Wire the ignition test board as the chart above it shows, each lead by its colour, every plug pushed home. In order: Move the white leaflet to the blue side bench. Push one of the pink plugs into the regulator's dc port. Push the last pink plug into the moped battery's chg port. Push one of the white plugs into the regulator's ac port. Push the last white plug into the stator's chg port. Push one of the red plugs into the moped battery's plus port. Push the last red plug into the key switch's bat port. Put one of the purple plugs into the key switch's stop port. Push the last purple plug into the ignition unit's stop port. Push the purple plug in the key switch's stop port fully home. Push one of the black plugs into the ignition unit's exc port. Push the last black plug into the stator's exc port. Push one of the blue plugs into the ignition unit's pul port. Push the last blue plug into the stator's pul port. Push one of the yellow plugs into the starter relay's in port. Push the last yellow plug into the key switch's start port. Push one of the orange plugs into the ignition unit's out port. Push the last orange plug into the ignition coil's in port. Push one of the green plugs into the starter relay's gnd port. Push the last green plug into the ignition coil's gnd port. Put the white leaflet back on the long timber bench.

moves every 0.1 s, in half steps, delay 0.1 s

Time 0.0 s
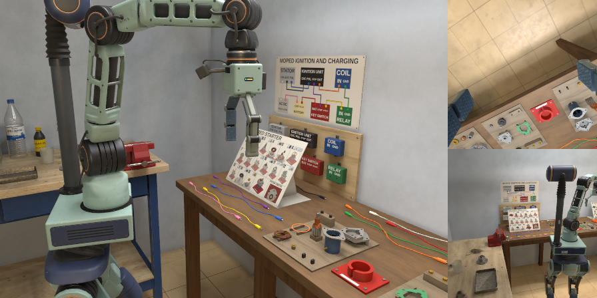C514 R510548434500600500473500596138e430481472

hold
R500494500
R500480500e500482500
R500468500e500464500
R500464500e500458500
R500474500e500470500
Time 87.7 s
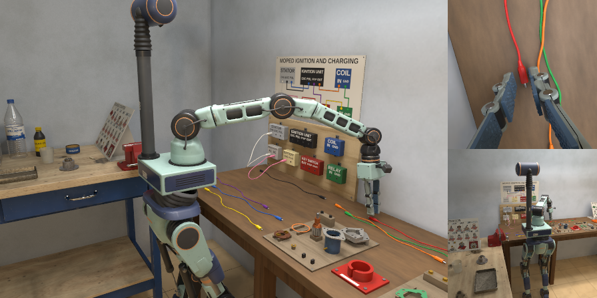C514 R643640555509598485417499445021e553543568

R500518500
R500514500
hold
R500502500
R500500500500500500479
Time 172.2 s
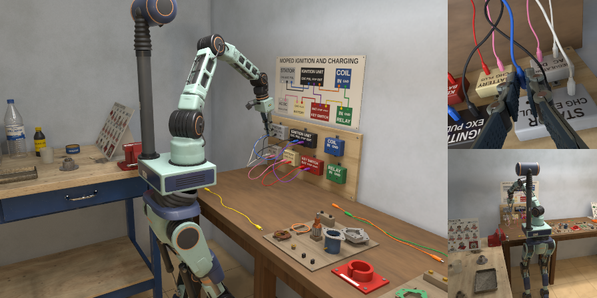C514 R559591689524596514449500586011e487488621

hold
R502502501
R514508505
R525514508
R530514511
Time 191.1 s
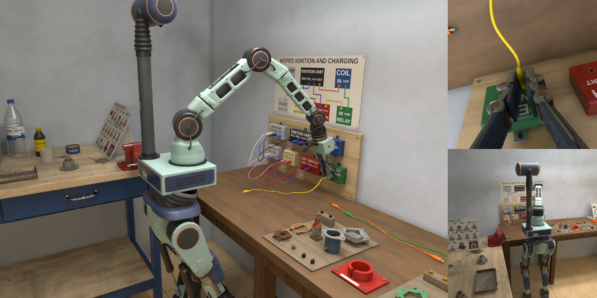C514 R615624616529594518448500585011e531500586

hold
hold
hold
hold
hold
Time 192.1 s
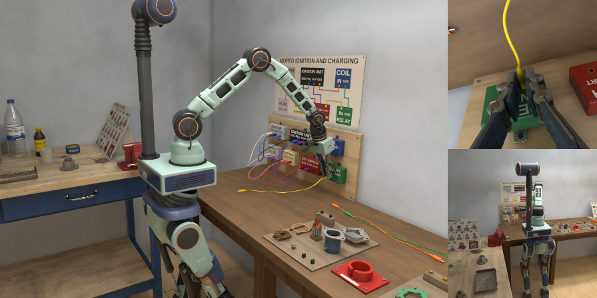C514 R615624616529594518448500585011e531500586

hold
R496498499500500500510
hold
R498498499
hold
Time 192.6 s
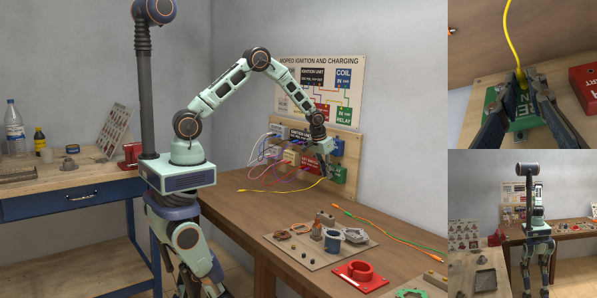C514 R615624616530594518448500585021e530500586

R499496498
R488474493501498502500
R472452489500490500500
R453446488500470500500
R442456493498450501500
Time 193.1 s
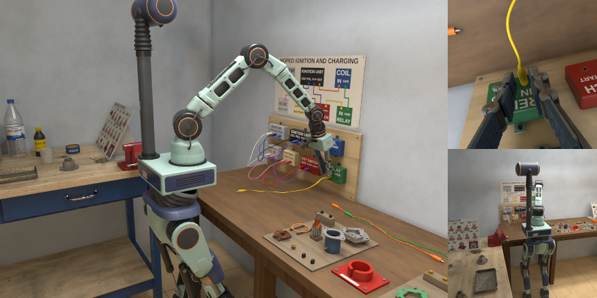C514 R612618615529594519445500584021e527496584

R443474497501438502500
R445490503501436502500
R449498502501436502500
R449498504501436502500
R449498504501436502500
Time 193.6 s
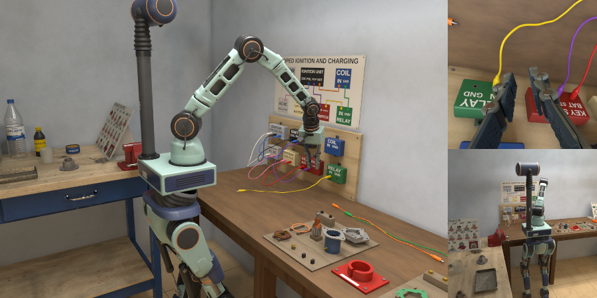C514 R597612614516594530410501544021e522491569

R449498504501436502500
R449500502501436502500
R449500502501438502500
R449498502500436500500
R449498502500436500500
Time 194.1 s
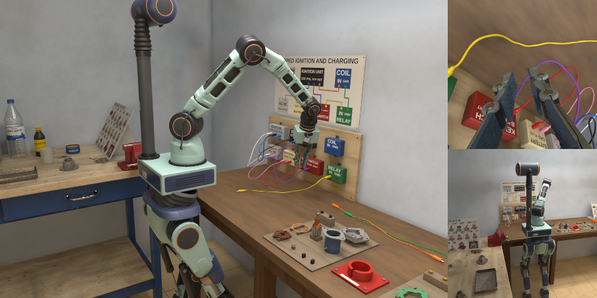C514 R585611615497594534400500492021e523492561

R449498502501436502500
R451498501501438502500
R452498501501438502500
R451498501498438501500
R449500504498438501500
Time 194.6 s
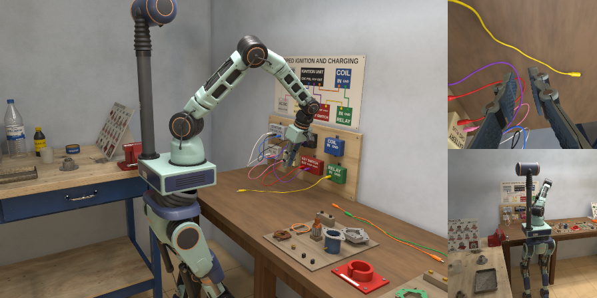C514 R569610615477594526427501432021e525494559

R443504505501438502500
R432512510501438502500
R422522517500438500500
R406534528500440500500
R399542534500442500500
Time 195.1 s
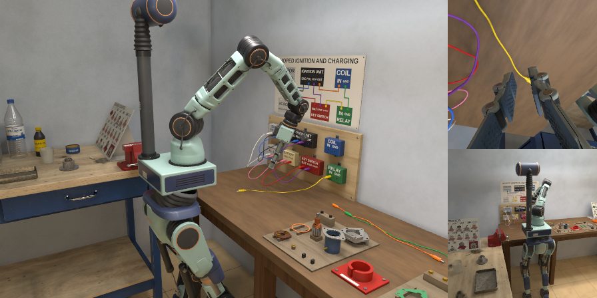C514 R552613618467594508477500403021e525494563

R398546536500446500500
R404544535500452500500
R424536527500464500500
R447524519501476502500
R474512509501488502500
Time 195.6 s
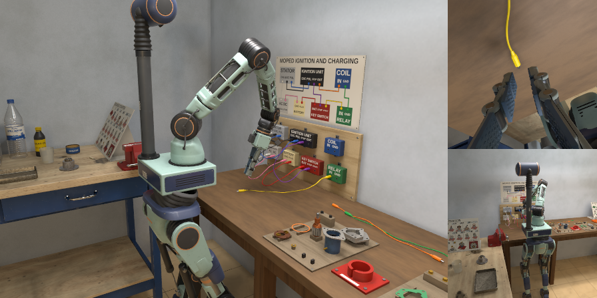C514 R527624626467594492524500403021e528496574

R492504502500496500500
hold
hold
R498518501
R498538501500502500500
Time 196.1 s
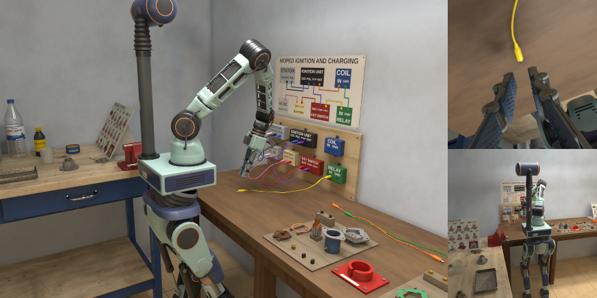C514 R523626627467594490530500404021e529497576

R496558501500504500500
R496566499500504500500e528536526
R498558499e523532523
R500542500e517524516
R500528500
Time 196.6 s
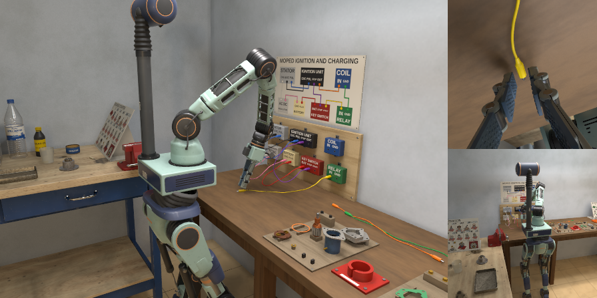C514 R522639627466594490527500404021e535505582

R500520500
R500510500
R500506500
R500506500500500500490
R500506500500500500490
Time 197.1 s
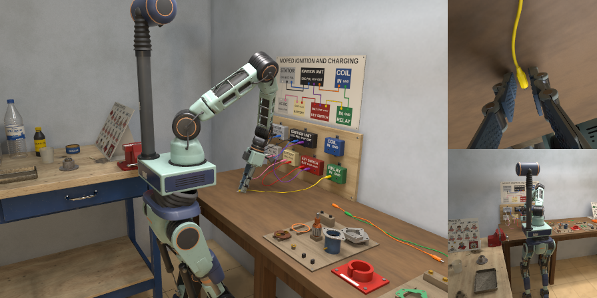C514 R522644627467594491527500404021e537508583

R500506500500500500490
R499504498500500500487
hold
hold
R500504500
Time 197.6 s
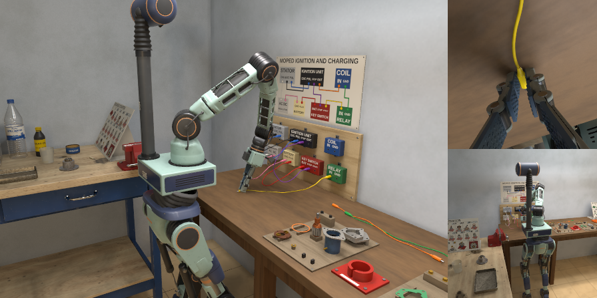C514 R522645627467594491527500404011e537508583

hold
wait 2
R500476500
R500442500
R499406498
R500386500500502500500
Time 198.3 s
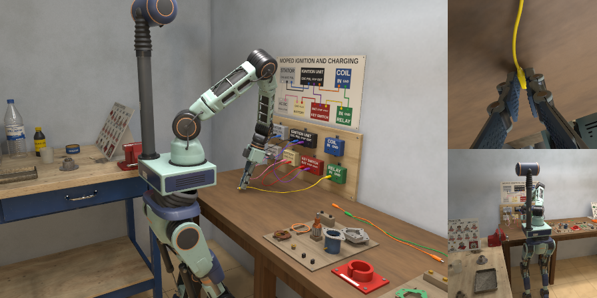C514 R523639628467594491527500404011e534504581

R506376500499508502500
R513382501499514502500
R528400503499534502500
R540426503501552504500
R551450505501562504500
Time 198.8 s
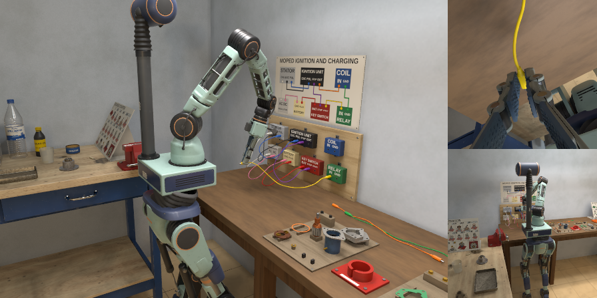C514 R525609628467594495514500401011e517487571

R554466506501564502500
R554472506500564500500
R554474506500562500500
R553474504500562500500
R553474504500562500500
